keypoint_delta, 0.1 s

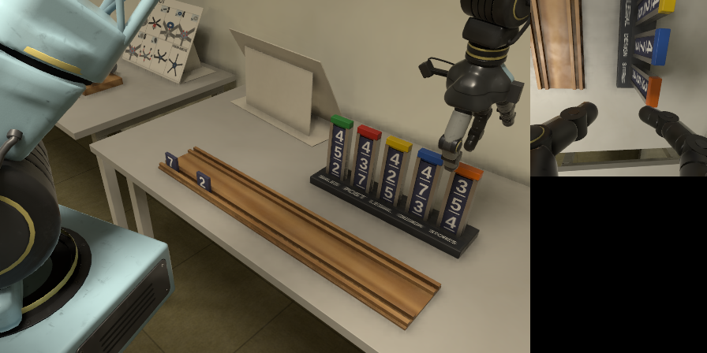R 360 416 697, 7 99 8, 69 -11 71, 50, tips 0 -38 176, 30 124 157, 0 35 178, -30 125 157. Camera 678, 0 56 83, 100 0 0

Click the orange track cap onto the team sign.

R496496496494501494501502501t500499500i500499500m500500500r500500500
